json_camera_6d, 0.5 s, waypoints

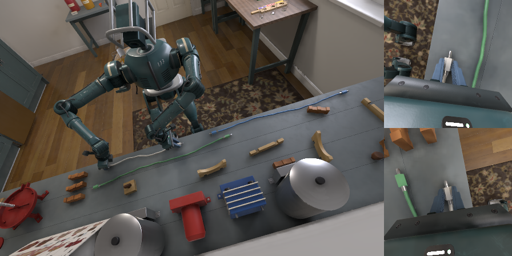R -512 229 1023, -24 62 75, -22 -78 58, 19. L -84 96 1014, 57 36 74, 23 79 -57, 19. Base. Camera 880, -19 -55 -82
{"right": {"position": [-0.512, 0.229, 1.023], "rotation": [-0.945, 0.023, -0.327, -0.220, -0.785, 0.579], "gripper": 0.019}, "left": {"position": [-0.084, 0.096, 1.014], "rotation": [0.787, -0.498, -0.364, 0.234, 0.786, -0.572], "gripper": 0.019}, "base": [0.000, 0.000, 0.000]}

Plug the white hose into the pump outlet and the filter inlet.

{"right": {"position": [-0.436, 0.147, 0.912], "rotation": [-0.781, 0.303, -0.547, -0.604, -0.590, 0.536], "gripper": 0.000}, "left": {"position": [-0.050, 0.035, 0.924], "rotation": [0.793, -0.183, -0.581, -0.181, 0.840, -0.512], "gripper": 0.000}, "base": [0.000, 0.000, 0.000]}
